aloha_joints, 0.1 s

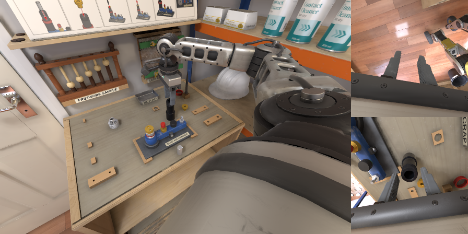R joints 70 73 -69 98 -96 93 -43, 424 -404 123, 0 0 -100, 91 -40 0, 46. L joints 124 80 -105 128 107 -101 4, 310 309 239, 0 0 -100, -71 -70 0, 35. Torso joints 476. Base. Head -49 44. Camera 94 -62 473, 47 -54 -69, -75 -66 0
[2.170, 1.391, -1.826, 2.241, 1.861, -1.763, 0.075, 0.32, 1.216, 1.272, -1.197, 1.704, -1.669, 1.615, -0.744, 0.42, 0.476, 0.000, 0.000, 0.000, -0.854, 0.768]

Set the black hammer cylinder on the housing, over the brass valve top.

[2.170, 1.391, -1.826, 2.241, 1.861, -1.763, 0.075, 0.32, 1.162, 1.266, -1.219, 1.694, -1.695, 1.542, -0.750, 0.42, 0.476, 0.000, 0.000, 0.000, -0.854, 0.768]
